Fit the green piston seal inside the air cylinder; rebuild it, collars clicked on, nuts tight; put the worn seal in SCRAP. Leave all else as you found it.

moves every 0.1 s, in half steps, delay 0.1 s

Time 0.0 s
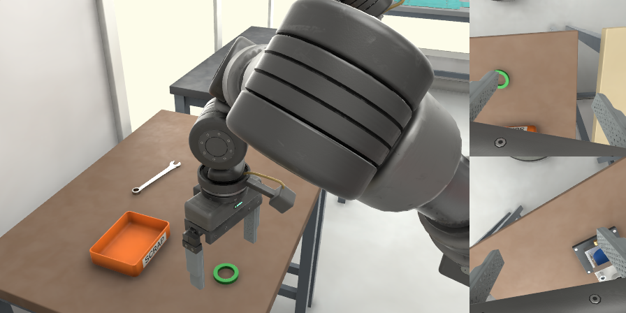C531 R540609461500600500436500423110e603513472 L492619373500600500436500424110e510528317

hold
L500480500
L500452500
L500432500
L503430501
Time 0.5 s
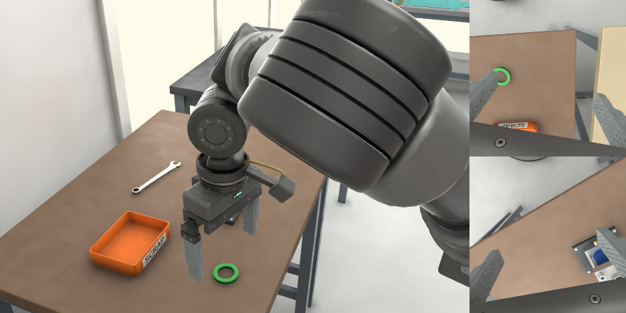C531 R540610461500600500436500423110e603513472 L492613373500600500436500424110e512526316

L503448501
hold
hold
hold
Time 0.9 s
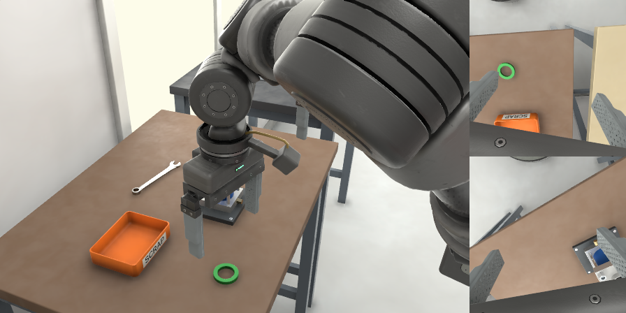C531 R540609461500600500436500423110e603513472 L493604373500600500436500424110e517521316

L500500500
hold
L500498500
L497498497503502501500
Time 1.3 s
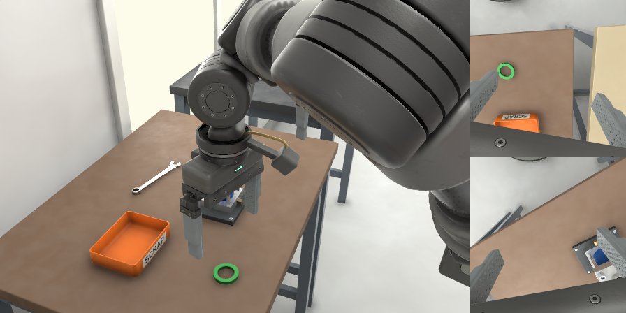C531 R540609461500600500436500423110e603513472 L493605373500600500436500424110e517521316

L494498494504504501500
L492496488505506502500
L488494485507508502500
L486494484510510503500e512510468
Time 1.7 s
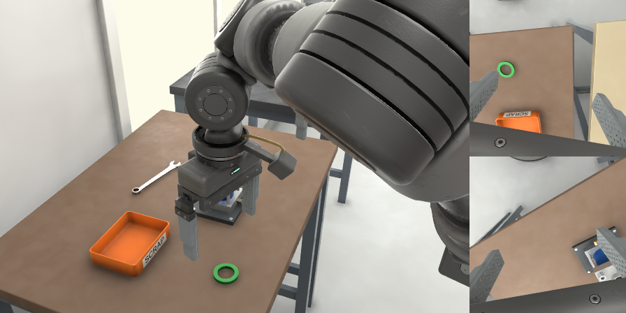C531 R540609461500600500436500423110e603513472 L491604372499600503433501426110e517522313

L483494482510514505500e515512463
L482492479512516504500e515516457
L481494475515518506500e515524450
L478496474515520507500e516530448
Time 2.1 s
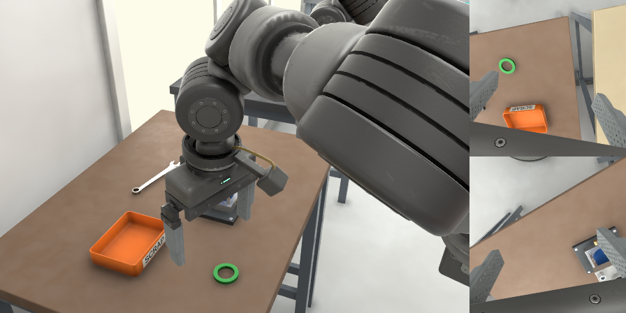C531 R540609461500600500436500423110e603513472 L488603368497599511426506433110e520525306

L478498474516524509500e515536446
L476500474518526511500e515542444
L476502474519530512500e513548445
L475506477520532514500e511554445
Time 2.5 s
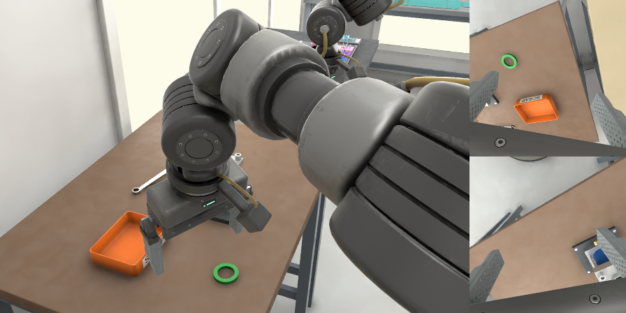C531 R540609461500600500436500423110e603513472 L483602362494597525415508448110e523532295

L476512481520534514500e508562449
L476516487521538518500e503570453
L476518491520540521500
L475520500521544524500
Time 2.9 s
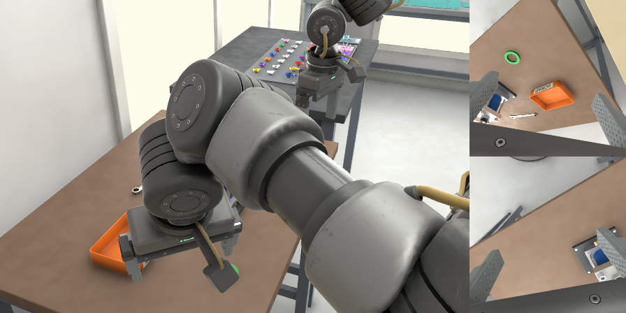C531 R540610461500600500436500423110e603513472 L478605359492592539405505469110e525545284

L476524510520548527500e488580472
L476526521519550530500e481582481
L478526533520552533500e475580494
L478524546519554538500e469580502
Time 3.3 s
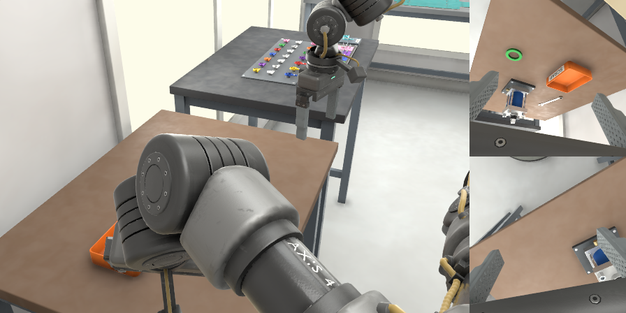C531 R540609461500600500436500423110e603513472 L473610361491582556401486506110e523561278

L479520556518556540500e462580511
L481516566515558543500e453570525
L482510576514558548500e450560534
L486506587514562552500e449556543
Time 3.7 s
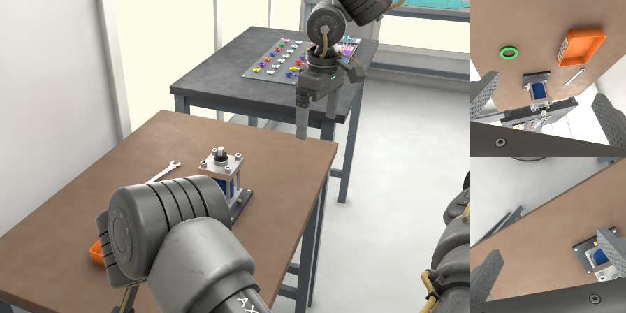C531 R540609461500600500436500423110e603513472 L468614373495572569419456540110e515577280

Re501500502 L490498592513562555500e447542550
L494490599512564559500e446528559
L497484607510566564500e441514569
L510490609505570564500e440502578
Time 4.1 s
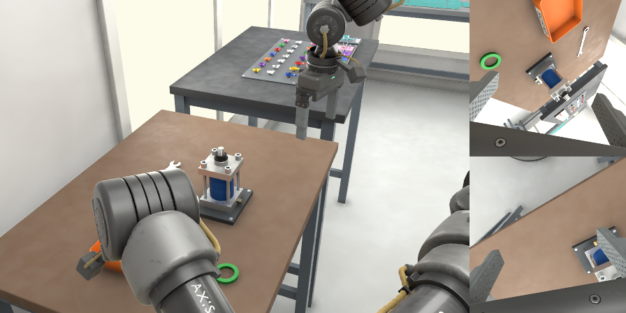C531 R540609460500600500436500423110e603513472 L466613392500565576465428561110e504586290

Re496498501 L524502600501572557500e444488583
L536510591495574553500e447474586
Re504504499 L541514583490576550500e450460595
L542510572488576551500e461444594
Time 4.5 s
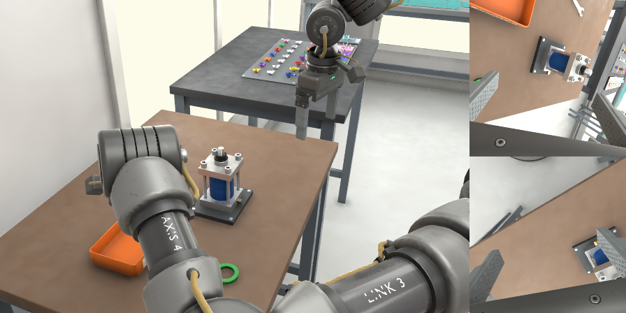C531 R540609461500600500436500423110e602512473 L471614412513568572527428563110e492585307

L535506558486576551500e470434591
L528498543484574552500e481422585
L521496529483572550500e491418584
L512492515483568548500e501416571
